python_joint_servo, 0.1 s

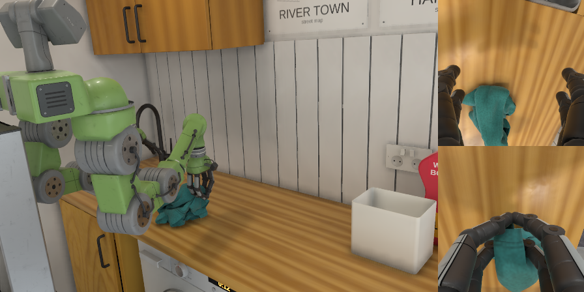R joints -29 8 71 36 120 147 -34, 522 43 1026, 4 2 -100, -100 -6 -5, 0, tips 18 -3 147, 18 6 148, -18 7 148, -18 -10 148. L joints 25 -21 89 66 78 -160 -121, 481 351 1101, 31 2 -95, 94 15 30, 126, tips 18 74 147, 18 -74 147, -18 -74 147, -18 74 147. Torso joints 756. Base. Camera -300 -1005 1567, 64 72 -27, 74 -67 -8
right.servo_j([-0.500, 0.146, 1.243, 0.622, 2.101, 2.565, -0.600])
right.gripper.move(0.000)
right.move_thumb(0.018, -0.003, 0.147)
right.move_index(0.018, 0.006, 0.148)
right.move_middle(-0.018, 0.007, 0.148)
right.move_ring(-0.018, -0.010, 0.148)
left.servo_j([0.428, -0.364, 1.550, 1.153, 1.354, -2.790, -2.111])
left.gripper.move(0.126)
left.move_thumb(0.018, 0.074, 0.147)
left.move_index(0.018, -0.074, 0.147)
left.move_middle(-0.018, -0.074, 0.147)
left.move_ring(-0.018, 0.074, 0.147)
torso.move(0.756)
base.move(0.000, 0.000, 0.000)

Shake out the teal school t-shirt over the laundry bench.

right.servo_j([-0.516, 0.196, 1.287, 0.595, 2.068, 2.599, -0.614])
right.move_thumb(0.018, 0.023, 0.131)
right.move_index(0.018, -0.031, 0.122)
right.move_middle(-0.018, -0.031, 0.123)
right.move_ring(-0.018, 0.028, 0.123)
left.servo_j([0.429, -0.365, 1.550, 1.154, 1.354, -2.790, -2.111])
